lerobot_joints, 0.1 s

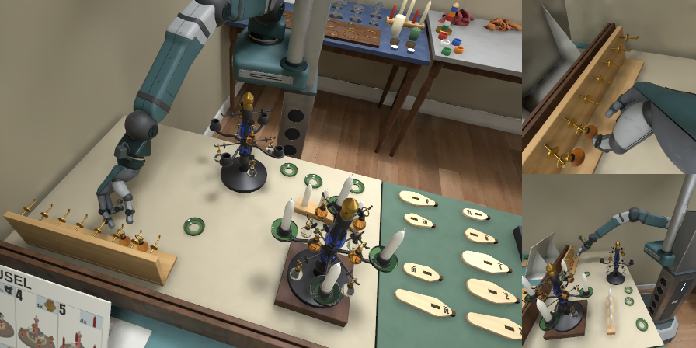R joints -70 68 59 13 89, 299 760 95, -39 68 -62, 89 10 -45, 23, tips 15 20 124, 15 73 125, 6 43 74. Torso joints 651. Base. Camera -56 1170 785, 4 -68 -73, -99 -14 8
{"j1.pos": -70.1, "j2.pos": 67.8, "j3.pos": 58.9, "j4.pos": 13.5, "j5.pos": 89.1, "grip.pos": 24, "thumb_x.pos": 14.6, "thumb_y.pos": 20.4, "thumb_z.pos": 124.3, "index_x.pos": 15.3, "index_y.pos": 73.2, "index_z.pos": 125.4, "middle_x.pos": 6.1, "middle_y.pos": 43.1, "middle_z.pos": 73.7, "t1.pos": 651.4, "forward.pos": 0.0, "left.pos": 0.0, "turn_left.pos": 0.0}

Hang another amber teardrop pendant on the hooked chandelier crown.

{"j1.pos": -70.9, "j2.pos": 71.0, "j3.pos": 54.3, "j4.pos": 14.4, "j5.pos": 89.1, "grip.pos": 24, "thumb_x.pos": 14.7, "thumb_y.pos": 20.0, "thumb_z.pos": 124.3, "index_x.pos": 15.2, "index_y.pos": 73.8, "index_z.pos": 125.3, "middle_x.pos": 6.0, "middle_y.pos": 43.5, "middle_z.pos": 73.6, "t1.pos": 651.4, "forward.pos": -0.1, "left.pos": 0.0, "turn_left.pos": 0.0}
